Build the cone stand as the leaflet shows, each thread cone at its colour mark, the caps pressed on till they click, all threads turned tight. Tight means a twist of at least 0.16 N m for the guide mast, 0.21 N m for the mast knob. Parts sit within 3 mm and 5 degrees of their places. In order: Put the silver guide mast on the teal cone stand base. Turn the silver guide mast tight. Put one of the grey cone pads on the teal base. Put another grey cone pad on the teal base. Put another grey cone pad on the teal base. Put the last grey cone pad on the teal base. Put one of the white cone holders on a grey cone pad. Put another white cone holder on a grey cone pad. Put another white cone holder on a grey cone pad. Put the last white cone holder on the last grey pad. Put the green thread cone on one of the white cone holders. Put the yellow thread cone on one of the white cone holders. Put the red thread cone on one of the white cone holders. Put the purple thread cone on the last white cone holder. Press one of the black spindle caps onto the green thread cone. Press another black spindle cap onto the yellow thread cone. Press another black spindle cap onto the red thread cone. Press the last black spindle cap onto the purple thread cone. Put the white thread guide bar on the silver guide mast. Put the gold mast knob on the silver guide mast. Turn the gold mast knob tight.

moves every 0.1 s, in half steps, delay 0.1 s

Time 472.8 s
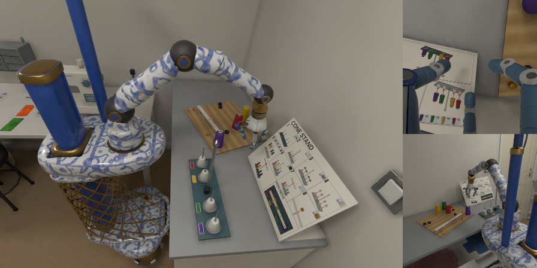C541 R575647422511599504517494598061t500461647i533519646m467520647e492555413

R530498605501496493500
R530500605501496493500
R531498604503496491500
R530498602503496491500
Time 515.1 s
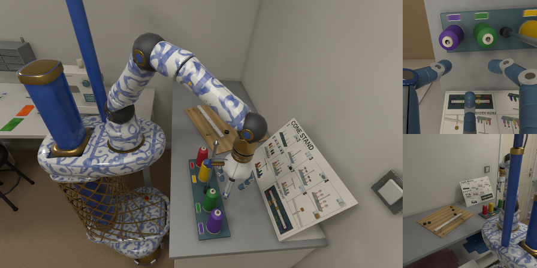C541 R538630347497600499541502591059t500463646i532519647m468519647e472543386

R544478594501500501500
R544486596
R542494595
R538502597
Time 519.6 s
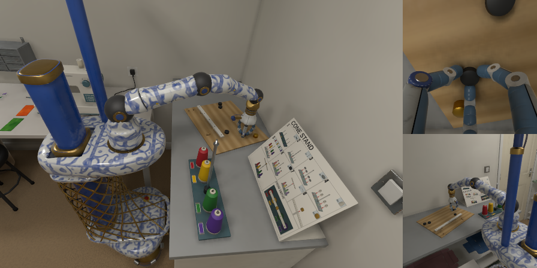C541 R579678466500600500534500594027t500479646i518510646m481511647e508590436

hold
R499496499
R496478493
R488458486
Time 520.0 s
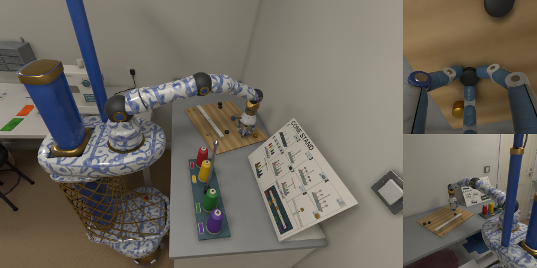C541 R579678466500600500533500594024t500480646i517509646m482510646e508589436

R469448465
R450446445500498500500
R439448428
R434452424501498501500
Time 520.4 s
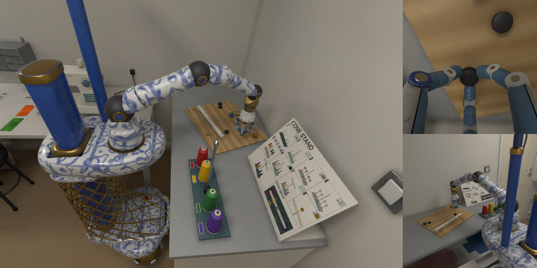C541 R571667457501600500533499594024t500480646i517509646m482510646e501569428

R433454423
R431456421500498503500
R431458421500498503500
R431460421
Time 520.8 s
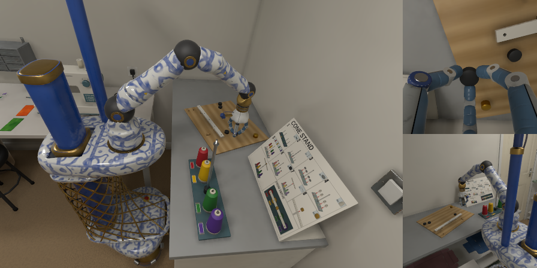C541 R557658441501600502532498595024t500480646i517509646m482510646e488551417

R430462420500498503500
R429464418
R431466418
R431470418501498501500
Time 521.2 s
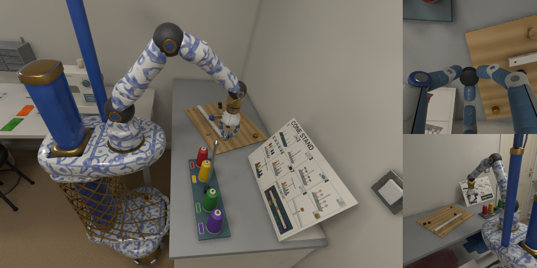C541 R541650424501600502531498595024t500480646i517509646m482510646e474540409

R430472417
R428474416
R430476414500500503500
R433480414
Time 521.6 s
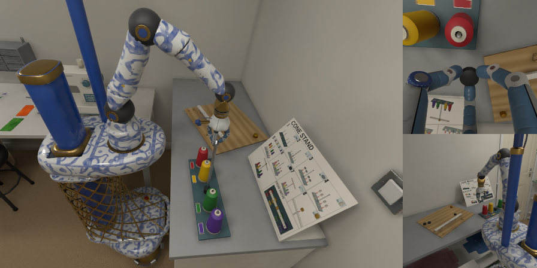C541 R526644406501600503530496595024t500480646i517509646m482510646e458533405

R434484413501500501500
R434488410
R438490408501500501500t500505498i494497497m506497498
R445492404
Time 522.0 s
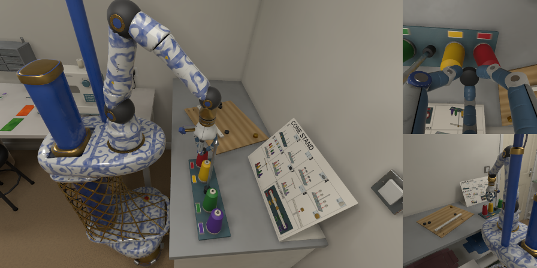C541 R511641388501600505530495595024t500480646i517509646m482510646e448530404

R456494398500502500500
R467498395500504500500
R492500398499506501500
R517500403497508500500
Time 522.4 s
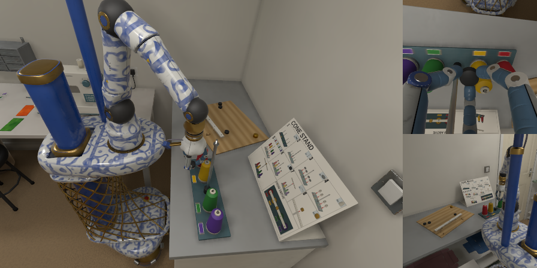C541 R503640366501600506532494594024t500480646i516509646m482510646e448531399

R545502421496508502500
R566502442493508502500
R584506467493508502500
R586510485492508500500
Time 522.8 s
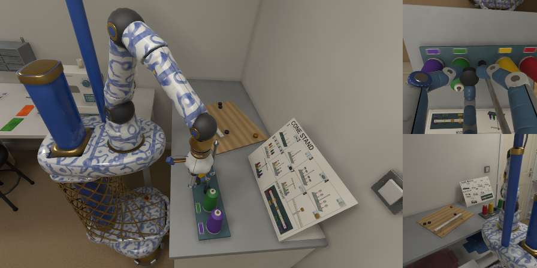C541 R513640351500600504538497593024t500480646i516509646m482510646e460536390

R564518497
R535522500496502499500
R514514500
hold
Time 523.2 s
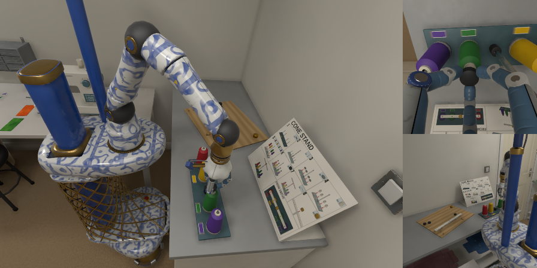C541 R524644350500600500540500591024t500480646i516509646m482510646e467540388

hold
R501500501
hold
hold
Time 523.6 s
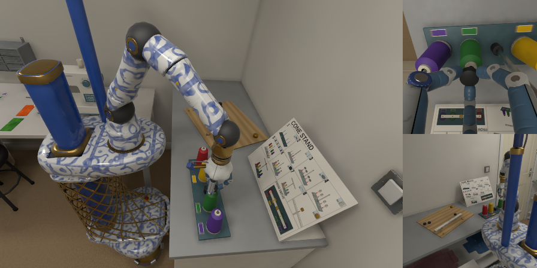C541 R525644350500600500541500591024t500480646i516509646m482510646e467540388

R499502501
R499504501
R500506503
R500508503
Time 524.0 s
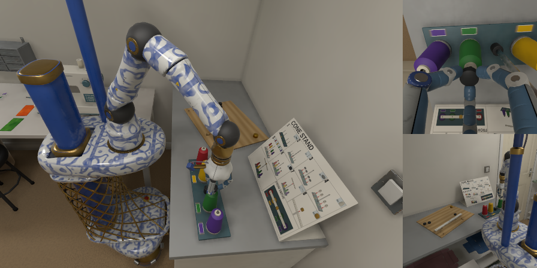C541 R525645350500600500541500591024t500480646i516509646m482510646e467540388

R500510503
R500508500
R500508500
R500508500
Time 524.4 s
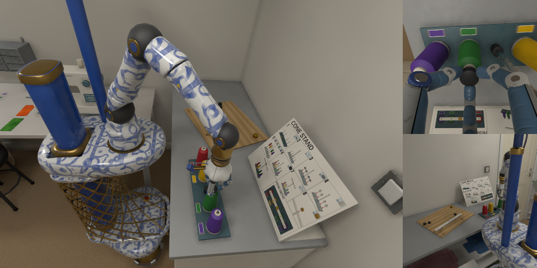C541 R525647350500600500541500591024t500480646i516509646m482510646e467540388

R500506500
hold
Rm505496498
hold
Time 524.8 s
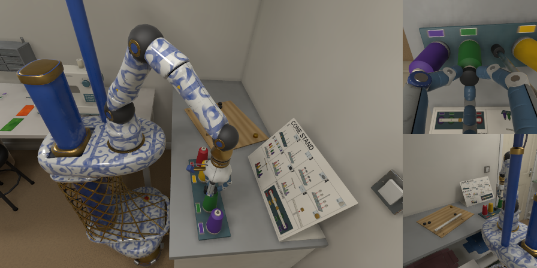C541 R525648350500600500540500591024t500480646i516509646m482510647e468540388

hold
R500502500t500509496i490494495m511493495
R500508500t500514493i484490491m517490491
R500510500t500515493i483490490m518490490
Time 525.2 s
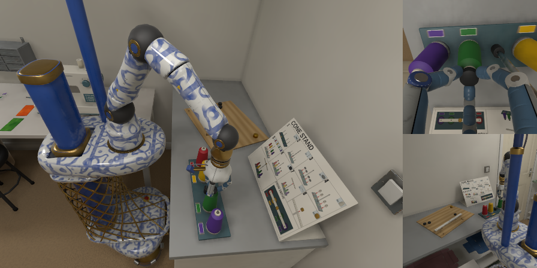C541 R525649350500600500540500591023t500481646i516509646m482510646e468541387

R500512500
R500514500i484490491m518489490
R501516501
Rm517489491
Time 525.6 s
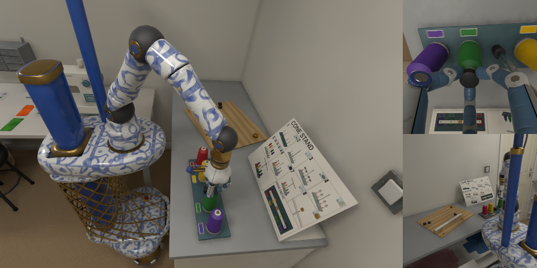C541 R525650350500600500541500591021t500481645i515509645m483510646e469541387

hold
hold
R501500499500500500500
hold
hold
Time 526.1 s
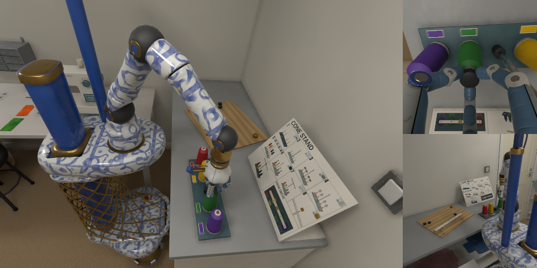C541 R525650350500600499541501591021t500481645i515509645m483510646e468541387

hold
R500500500
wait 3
Rt500512495i486491492m515490492
Rt500505498i493496497m507495497
Rt500499500i500500501m500500501
Ri501500500m499500500
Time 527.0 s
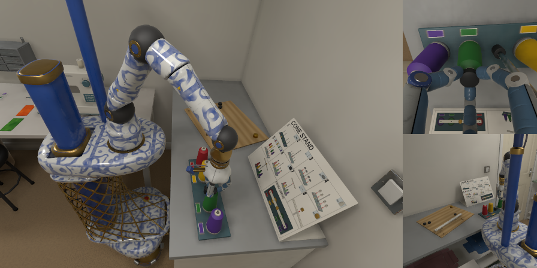C541 R525650350500600499541500591024t500480646i516510646m482511647e468541387

Rt500498500i501501500m499501500
Rt500498500i501501499m498501499
Rt500496500i503502499m497502499
Rt500495500i506503500m495502500
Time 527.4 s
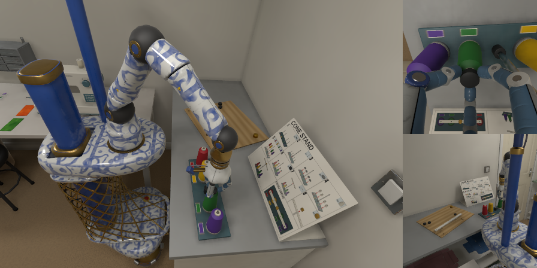C541 R525650350500600499541500591029t500477646i518511645m480512646e468541387

Rt500496501
Rt500497501
Ri502501501
R496492499501500501500
R490482499
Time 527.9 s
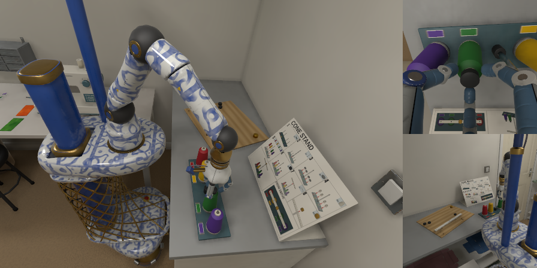C541 R524650350500600500541500591039t500473647i523514646m476513647e468541387

R473470496504500501500
R453460497508500500500
R438460504508500500500
R427468522509498503500
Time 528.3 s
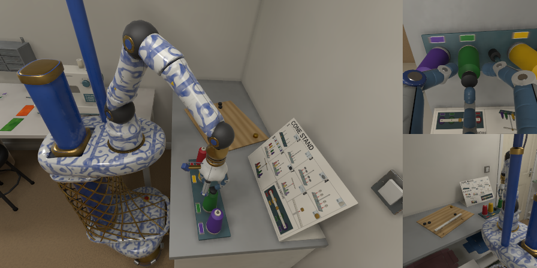C541 R517643350500600504541496591039t500473647i524514647m476514647e460536389

R431480547507496504500
R438494571506496506500
R457502589
R477508600502498504500
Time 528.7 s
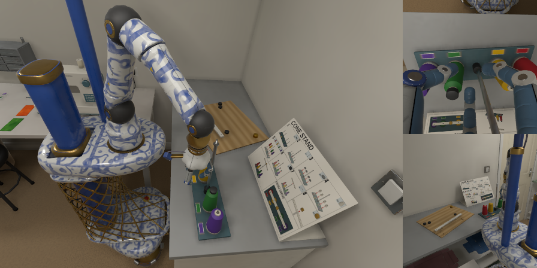C541 R503640362498600508539494592039t500473647i524514647m476514647e449531398

R496510603502498504500
R513510606502496504500
R525510604502496504500
R533512605500498503500
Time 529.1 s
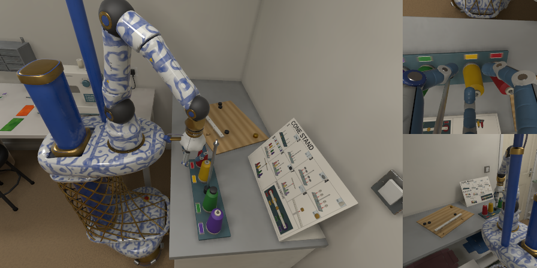C541 R504642384496600507537495593039t500473647i524514647m476514647e447530404

R537514601500498503500
R541514599499498501500
R544516594499498499500
R544516594500496497500
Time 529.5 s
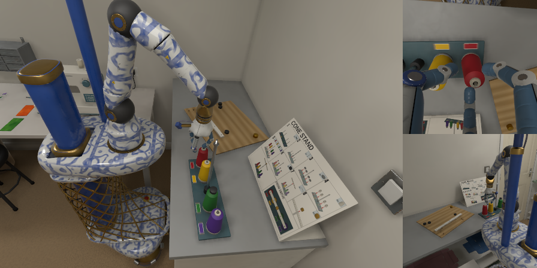C541 R512645405494600505536497593039t500473647i524514647m476514647e454531407

R545520592
R551522592500498497500
R552526591500498497500
R553530589500496497500
